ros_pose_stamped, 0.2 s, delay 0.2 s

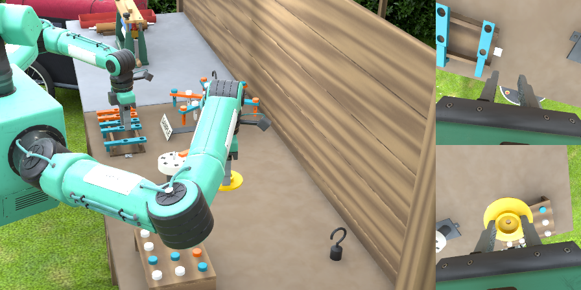R 439 -394 259, 2 0 -100, -50 -87 -1, 42. L 473 186 141, 1 -1 -100, -21 -98 0, 34. Base. Camera -304 -1392 1038, 51 71 -49, 81 -58 1
right_pose: {position: {x: 0.4391, y: -0.3936, z: 0.2588}, orientation: {x: -0.966, y: 0.257, z: -0.007, w: 0.004}}
right_gripper: {position: 0.0424}
left_pose: {position: {x: 0.4730, y: 0.1858, z: 0.1414}, orientation: {x: 0.995, y: -0.103, z: 0.004, w: 0.003}}
left_gripper: {position: 0.0338}
base: {forward: 0.0000, left: 0.0000, turn_left: 0.000}

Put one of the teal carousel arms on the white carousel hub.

right_pose: {position: {x: 0.4387, y: -0.3930, z: 0.2588}, orientation: {x: -0.966, y: 0.257, z: -0.006, w: 0.003}}
right_gripper: {position: 0.0325}
left_pose: {position: {x: 0.4480, y: 0.2642, z: 0.0963}, orientation: {x: 0.986, y: -0.167, z: 0.002, w: 0.000}}
base: {forward: -0.0001, left: 0.0000, turn_left: 0.000}
